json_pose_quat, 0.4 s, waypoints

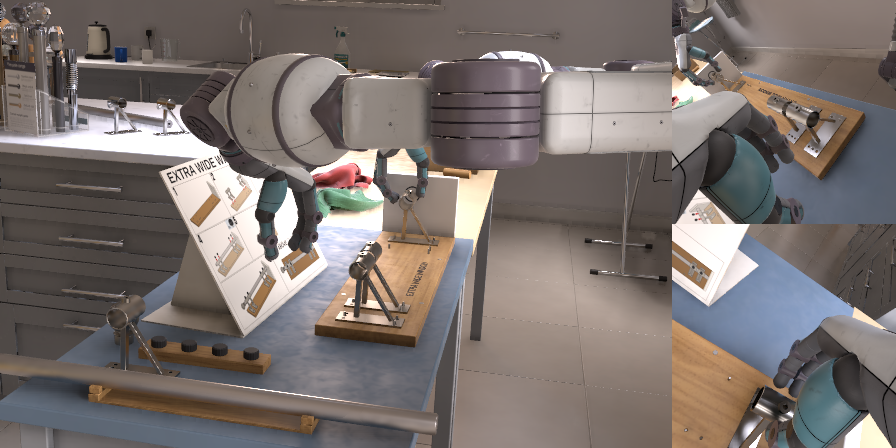R 696 -451 124, -25 2 -97, 97 2 -25, 39, tips 21 28 153, 34 88 155, 9 88 154. L 791 153 159, -2 -2 -100, 44 90 -3, 42, tips 21 -26 153, 33 -89 155, 9 -89 155. Base. Camera 423 1382 533, 22 -94 -26, -97 -24 3
{"right": {"position": [0.696, -0.451, 0.124], "rotation": [0.095, -0.697, -0.706, 0.081], "gripper": 0.039, "thumb": [0.021, 0.028, 0.153], "index": [0.034, 0.088, 0.155], "middle": [0.009, 0.088, 0.154]}, "left": {"position": [0.791, 0.153, 0.159], "rotation": [0.007, -0.228, -0.974, 0.012], "gripper": 0.042, "thumb": [0.021, -0.026, 0.153], "index": [0.033, -0.089, 0.155], "middle": [0.009, -0.089, 0.155]}, "base": [0.000, 0.000, 0.000]}

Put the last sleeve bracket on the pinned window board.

{"right": {"position": [0.721, -0.470, 0.194], "gripper": 0.035, "thumb": [0.022, 0.031, 0.153], "index": [0.034, 0.086, 0.155], "middle": [0.009, 0.086, 0.154]}, "left": {"position": [0.837, 0.194, 0.154], "rotation": [0.000, 0.015, -1.000, 0.011], "gripper": 0.043}}
